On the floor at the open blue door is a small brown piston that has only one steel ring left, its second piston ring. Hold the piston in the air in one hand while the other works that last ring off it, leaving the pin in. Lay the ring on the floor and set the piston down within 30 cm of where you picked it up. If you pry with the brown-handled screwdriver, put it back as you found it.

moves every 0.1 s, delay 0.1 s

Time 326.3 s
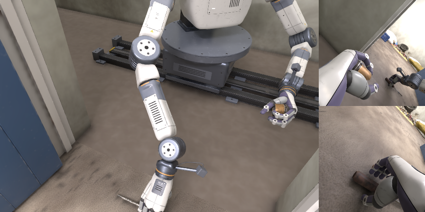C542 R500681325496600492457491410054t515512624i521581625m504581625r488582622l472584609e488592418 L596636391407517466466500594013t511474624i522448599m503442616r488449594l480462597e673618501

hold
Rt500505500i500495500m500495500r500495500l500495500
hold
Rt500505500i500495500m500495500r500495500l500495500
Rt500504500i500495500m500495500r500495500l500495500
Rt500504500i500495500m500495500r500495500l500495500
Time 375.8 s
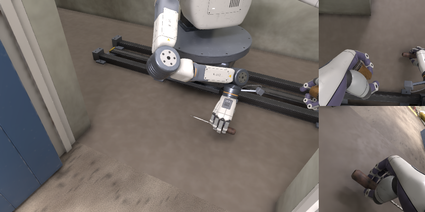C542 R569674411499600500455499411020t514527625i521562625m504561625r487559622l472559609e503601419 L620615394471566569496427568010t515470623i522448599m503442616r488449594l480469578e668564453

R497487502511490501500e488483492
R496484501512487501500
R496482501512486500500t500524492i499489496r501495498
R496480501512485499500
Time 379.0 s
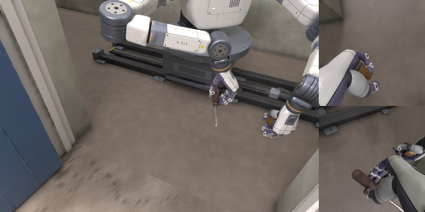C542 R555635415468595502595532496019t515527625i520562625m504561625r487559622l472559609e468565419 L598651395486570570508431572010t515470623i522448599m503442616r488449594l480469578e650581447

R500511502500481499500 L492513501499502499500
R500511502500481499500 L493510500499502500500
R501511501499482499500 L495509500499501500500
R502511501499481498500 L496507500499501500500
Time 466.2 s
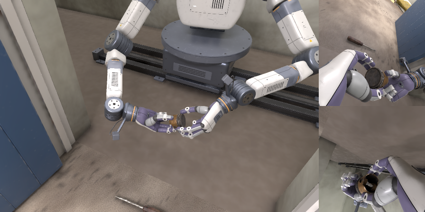C542 R513644390589462475543589518042t516517624i524574625m507575625r490543556l478541551e457613477 L521640388411537528518473595058t515489625i524417626m506417625r491460565l479461559e643608433

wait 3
Lt500496500i500505500m500505500
hold
Li500505500m500505500
Ri498488497m499489497 Lt500496500i500506500m500505500
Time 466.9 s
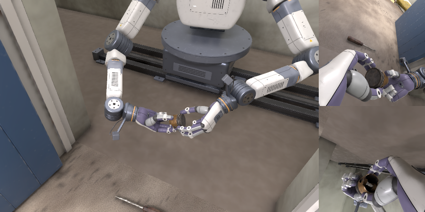C542 R513644390589462475543589518042t516517624i524574625m507575625r490543556l478541551e457613477 L521640388411537528518473595050t515486625i524421626m506421626r491460565l479461559e643608433

Li500506500m500501500
Lt500500499i499501499m500501499
Lt500495499i499502499m500503499r499499499l500500499
Lt500494499r500500497l500500497
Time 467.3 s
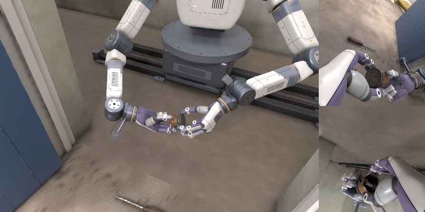C542 R513644390589462475543589518042t516517624i524574625m506575625r490543556l478541551e457613477 L521640388411537528518473595049t515487625i524423625m506423625r491460565l479461559e643608433

Li500503500r500500497
Lr500500497l501500497
Lr500499497
Ll500499498
hold
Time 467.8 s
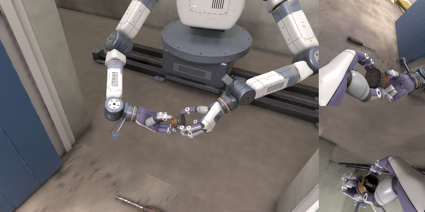C542 R513644390589462475543589518042t516517624i524574625m506575625r490543556l478541551e457613477 L521640388411537528518473595047t515486624i524424625m506423625r490460561l479461555e643608433

Lr499499499l500499499
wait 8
L501500500
L502499499
L503499499
L503499499
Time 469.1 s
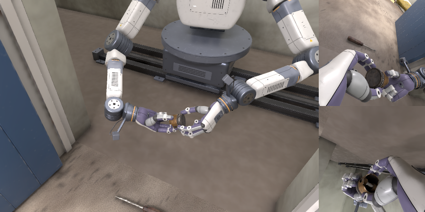C542 R513644390589462475543589518042t516517624i524574625m506575625r490543556l478541551e457613477 L521640388411537528518473595047t515486624i524424625m506423625r490459560l479460554e643608433

Rt501523495m500490498
hold
hold
hold
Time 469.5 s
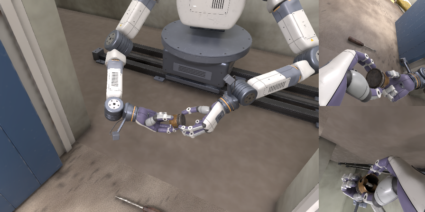C542 R513644390589462475543589518042t515518624i524574625m506575626r490543556l478541551e457613477 L522640388411537528518473595047t515486624i524424625m506423625r490459560l479460554e644607433

L502499500
L503499499
L503499499
L502499499
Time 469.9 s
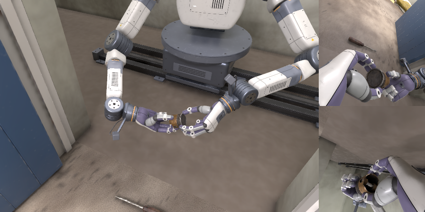C542 R513644390589462475543589518042t515518624i524574625m506576626r490543556l478541551e457613477 L523639388411537528518473595047t515486624i524424625m506423625r490459560l479460554e644607433

L503499499
L504498499
L505498499
L505498498
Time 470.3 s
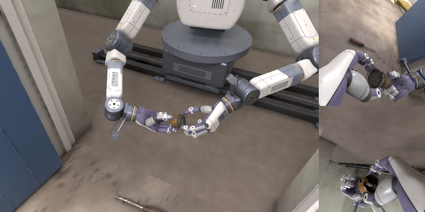C542 R513644390589462475543589518042t515518624i524574625m506576626r490543556l478541551e457613477 L524639387411537528518473595047t515486624i524424625m506423625r490459560l479460554e645606433

L505498498
L505497498
L505497498
L506497498
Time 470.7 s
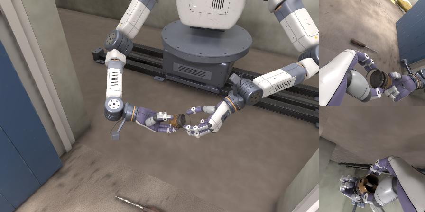C542 R513644390589462475543589518042t515518624i524574625m506576626r490543556l478541551e457613477 L526638387411537528518473595047t515486624i524424625m506423625r490459560l479460554e647604432

L505498499
L505498499
L503499499
L502499499
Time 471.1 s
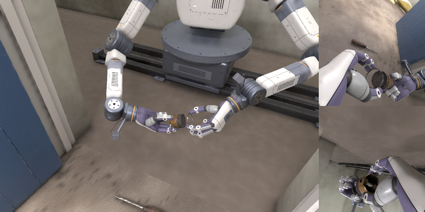C542 R513644390589462475543589518042t515518624i524574625m506576626r490543556l478541551e457613477 L528637386411537528518473595047t515486624i524424625m506423625r490459560l479460554e649603432

hold
hold
L502503498498501498500t501494500r500499499
L504506495496502495500
L505510492495503492500
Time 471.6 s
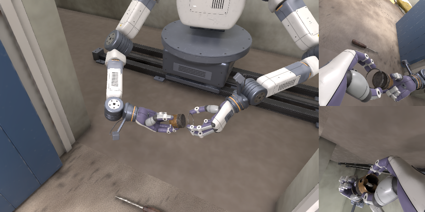C542 R513644390589462475543589518042t515518624i524574625m506576626r490543556l478541551e457613477 L529637386412538528518474595047t515486624i524424625m506423625r490459559l479460554e649602432

L506512490494504490500
L507514489493504488500e496486488
L507515488492504487500e495488489
L507515487492505487500e494491491
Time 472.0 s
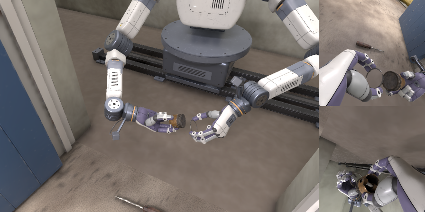C542 R513644390589462475543589518042t515518624i524574625m506576626r490543556l478541551e457613477 L531643382419552528520479596047t516485625i524424625m506423625r490458559l479460554e648598428

L507515488492505488500e493493492
L507515488492505488500
L507516489492504488500
L507515489492504487500
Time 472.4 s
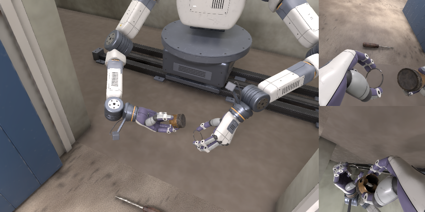C542 R513644390589462475543589518042t515518624i524574625m506576626r490543556l478541551e457613477 L535650377432569526524486596047t516485625i524424625m506423625r490458559l479460554e645594424

L507515488492505487500
L506515488492505488500
L507516489492504488500
L507516489492504488500
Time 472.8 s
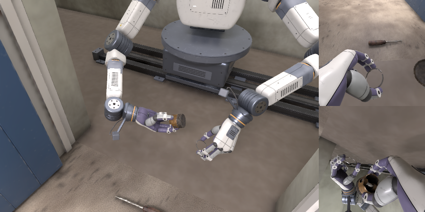C542 R513644390589462475543589518042t515518624i524574625m506576626r490543556l478541551e457613477 L538657372447582522528492596047t516485625i524424625m506423625r490458559l479460554e642593422

L506515489492505487500
L506516489493505487500
L506516489493504488500
L506520490493504489500
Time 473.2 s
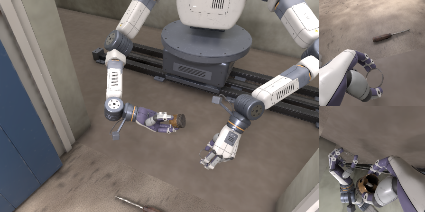C542 R513644390589462475543589518042t515518624i524574625m506576626r490543556l478541551e457613477 L542664367464592516534497594047t516485625i524424625m506423625r490458559l479460554e637592420

L505524491494504491500
L503526495496502494500
L501524498
L500518500499500499500
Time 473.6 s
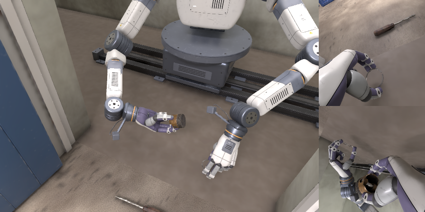C542 R513644390589462475543589518042t515518624i524574625m506576626r490543556l478541551e457613477 L544673363477597510538500592047t516485625i524424625m506423625r490458559l479460554e632595419

L500513500
L500507500
hold
hold
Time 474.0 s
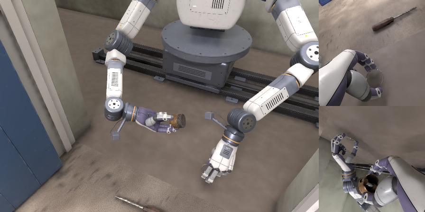C542 R513644390589462475543589518042t515518624i524574625m506576626r490543556l478541551e457613477 L544679363478597509538500592047t516485625i524424625m506423625r490458559l479460554e629598420

hold
hold
L501501500500500501500
L501502500
L501503499
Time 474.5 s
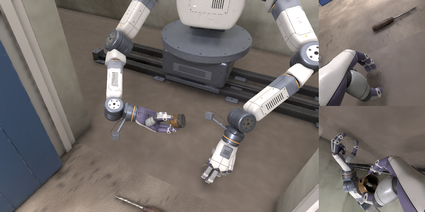C542 R513644390589462475543589518042t515518624i524574625m506576626r490543556l478541551e457613477 L545679363477597509538500592047t516485625i524424625m506423625r490458559l479460554e630598420

L500503500
L500503500t499495499m500503499
L500503500
L500502500
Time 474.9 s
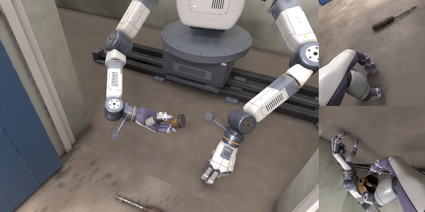C542 R513644390589462475543589518042t515518624i524574625m506576626r490543556l478541551e457613477 L545680363477597509538500592047t515486624i524424625m506423625r490458559l479460554e629598420

L499503500
L499503500
hold
L500502500
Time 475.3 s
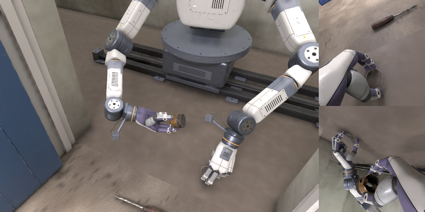C542 R513644390589462475543589518042t515518624i524574625m506576626r490543556l478541551e457613477 L545682363477597509538500592047t515486624i524424625m506423625r490458559l479460554e629599420

L500503500
hold
L500500500t501494500i499504500
Lt501496500i500503500m500504501
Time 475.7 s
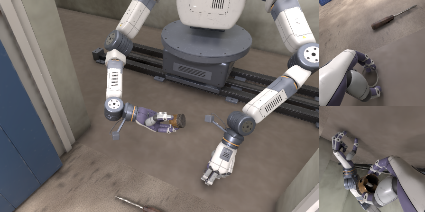C542 R513644390589462475543589518042t515518624i524574625m506576626r490543556l478541551e457613477 L544682363477597509538501592041t515481624i524426625m506424624r490458559l479460554e628599421

Li500503499
Lt500497500i500503500m500504500
L501501501t500497500i500503500m500504500
Lm500504499
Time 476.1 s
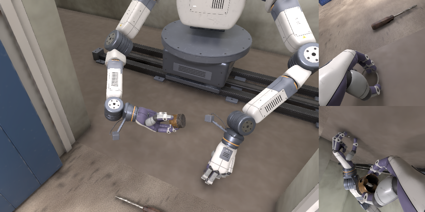C542 R513644390589462475543589518042t515518624i524574625m506576626r490543556l478541551e457613477 L544682363477597509538501592034t515478624i524430625m506428625r490458559l479460554e628599420

Lm500503500
L500500501t500505501i500495501m500496501r500501502l500500501
Lt500515501i500485501m500486501r500501504l500500503
L500500500t500520500i500480500m500480500r500500504
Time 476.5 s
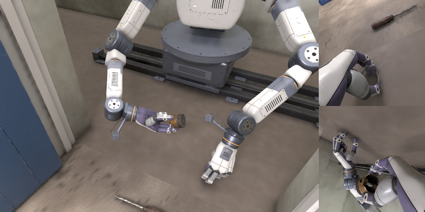C542 R513644390589462475543589518042t515518624i524574625m506576626r490543556l478541551e457613477 L545682363477597509538501592036t515479624i524428626m506429625r490459560l478460555e629599421

Li500484499m500481500r500500503l500500503
Li500492499m500485499r500500502
Lm499491500r500500502
Lm499494500r500500502l500500501
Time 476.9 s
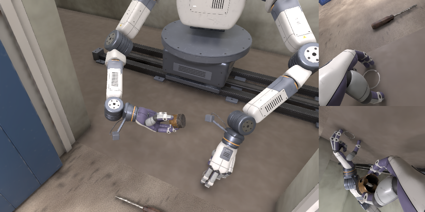C542 R513644390589462475543589518042t515518624i524574625m506576626r490543556l478541551e457613477 L545682363477597509538500592073t515496624i524410625m507407625r490459564l478460558e629599421

Lm500501500r500501501
Lm500502500r500501501l501501501
Lm500503500
Lm500503500
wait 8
L500499500
L500498500
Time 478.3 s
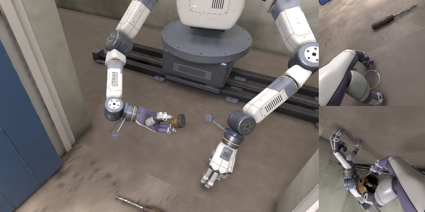C542 R513644390589462475543589518042t515518624i524574625m506576626r490543556l478541551e457613477 L545682363477597509538500592073t515497624i524409625m506408625r490460566l479461559e629599421

L500495500
L500491500
L500487500
L500483500
